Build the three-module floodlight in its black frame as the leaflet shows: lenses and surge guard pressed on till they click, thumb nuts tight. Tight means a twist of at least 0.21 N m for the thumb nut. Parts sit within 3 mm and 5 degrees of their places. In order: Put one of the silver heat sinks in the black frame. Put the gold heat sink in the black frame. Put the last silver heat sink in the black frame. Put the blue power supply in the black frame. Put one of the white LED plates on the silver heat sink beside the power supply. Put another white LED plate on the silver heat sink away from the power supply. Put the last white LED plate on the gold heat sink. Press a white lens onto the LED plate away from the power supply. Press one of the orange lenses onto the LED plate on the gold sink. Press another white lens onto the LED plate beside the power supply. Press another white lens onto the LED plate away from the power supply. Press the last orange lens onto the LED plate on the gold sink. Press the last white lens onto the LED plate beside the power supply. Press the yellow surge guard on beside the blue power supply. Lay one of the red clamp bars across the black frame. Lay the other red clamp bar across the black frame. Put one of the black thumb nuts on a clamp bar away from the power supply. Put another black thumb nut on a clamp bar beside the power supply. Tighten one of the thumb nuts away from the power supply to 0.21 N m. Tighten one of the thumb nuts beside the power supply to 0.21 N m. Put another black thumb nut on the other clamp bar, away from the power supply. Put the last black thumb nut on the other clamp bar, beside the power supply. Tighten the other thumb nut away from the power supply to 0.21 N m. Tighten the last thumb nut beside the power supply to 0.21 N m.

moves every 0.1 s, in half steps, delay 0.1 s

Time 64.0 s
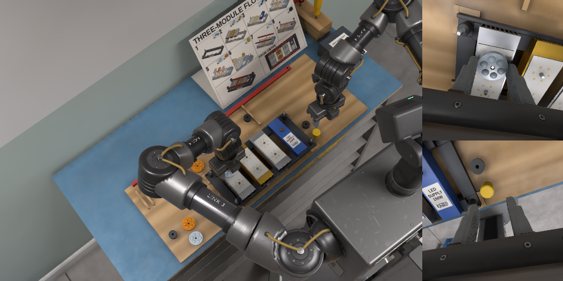C564 R562848432500600500585500553041e600748468 L484859395499600500578500563043e445762358

L500502500
L500496500
L500492500
hold
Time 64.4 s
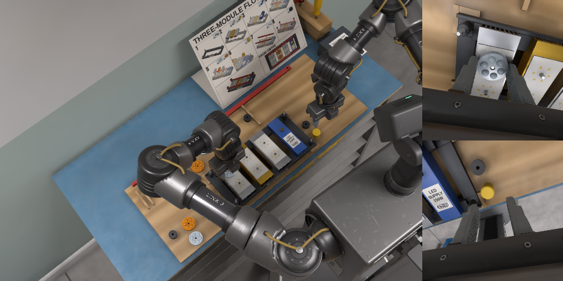C564 R561848433500600500585500553041e600748468 L484859395500600500578500563043e445762358

hold
hold
hold
L500502500
L500506500500500500510
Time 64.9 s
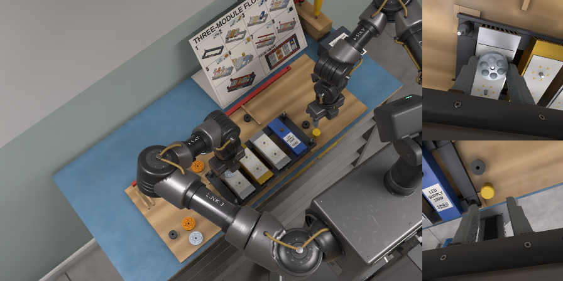C564 R561848433500600500585500553041e600748468 L484858395500600500578500563043e445762358

hold
hold
hold
L500496500
L500482500
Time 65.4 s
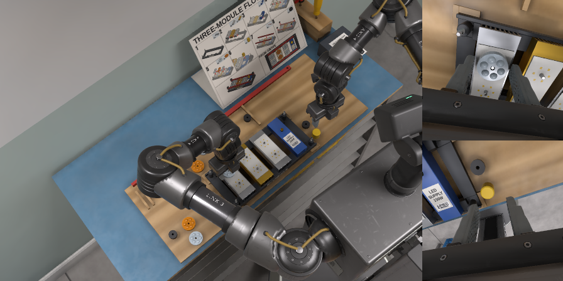C564 R561848433500600500585500553041e600748468 L484859395500600500578500563053e445763358

L494466503500498500500e497470494
L475448509500484500500e495456486
L449442517500464500503
L428456525500438500500
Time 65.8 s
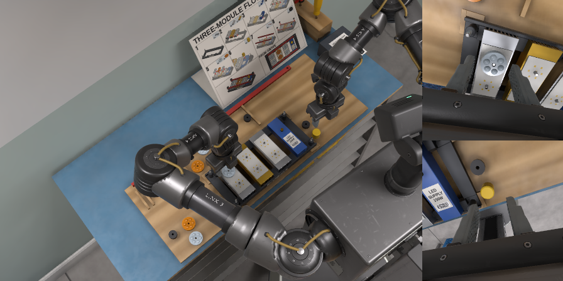C564 R561848433500600500585500553041e600748468 L481851397500600500573500568053e444757357

L412482529500416500500
L413510531500410500500
L420534526500418500500
L444556520500450502500
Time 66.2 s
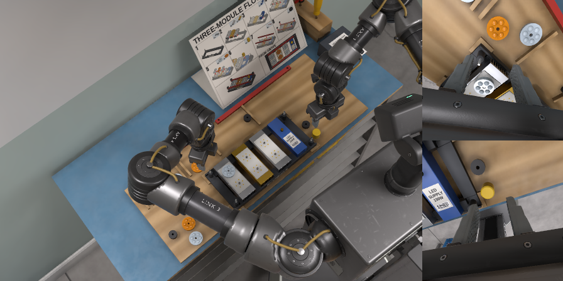C564 R561848433500600500585500553041e600747468 L464849402501600500526500597056e441756351

L461566514500480502500
L482560506
L494544503
L500524500
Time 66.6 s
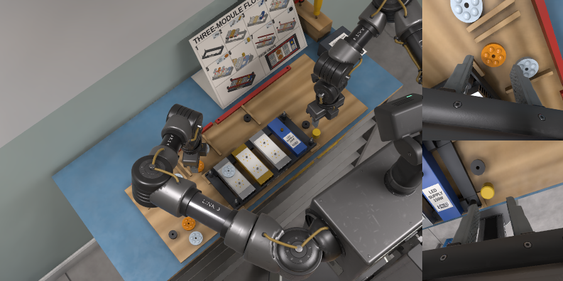C564 R561848433500600500585500553041e600747468 L457861405500600500510500599056e442764353

hold
hold
L502500500
Le500494504
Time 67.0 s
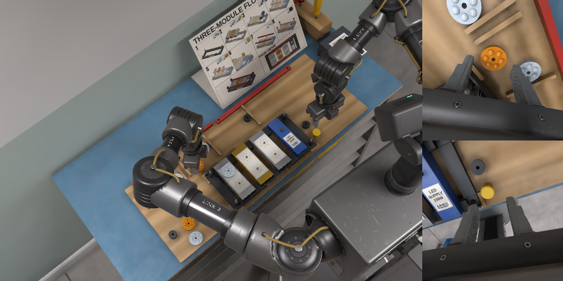C564 R561848433500600500585500553041e600747468 L457863405500600500511500599056e442766353

hold
hold
hold
hold
L498514500
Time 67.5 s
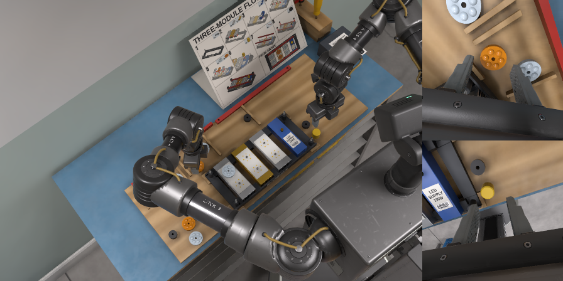C564 R561848433500600500585500553041e600748468 L457863405500600500511500599056e442765353

L498528500
L500534500
L500528500
L500518500
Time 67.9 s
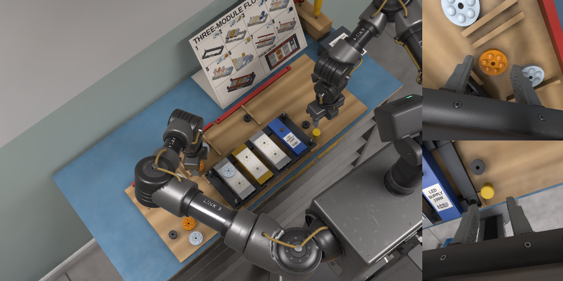C564 R561848433500600500585500553041e600748468 L457867405500600500511500599056e442768354

L500510500500498500460
L502504500500498500460
L502502500500500500460
L500502500500500500460
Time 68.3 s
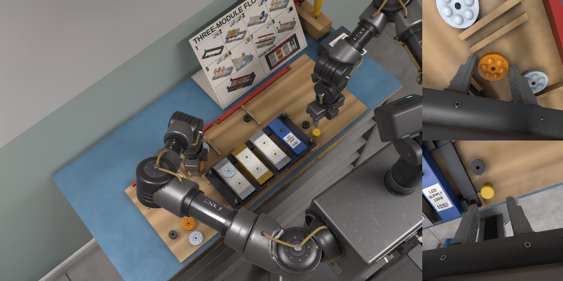C564 R561848433500600500585500553041e600748468 L457870405500600500510500600042e443770354

L500502500500500500490
L500502500500500500490
L500502500500500500490
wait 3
L500484500
L500462500
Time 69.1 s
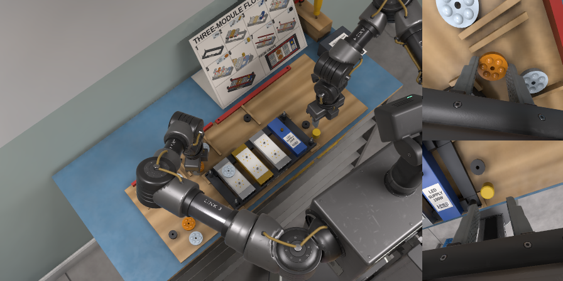C564 R561848433500600500585500553041e600748468 L457870405500600500510500600041e443770354

L504430502
L514412501500504500500
L540410502500518500500e502438502
L571424505500534500500e516432521
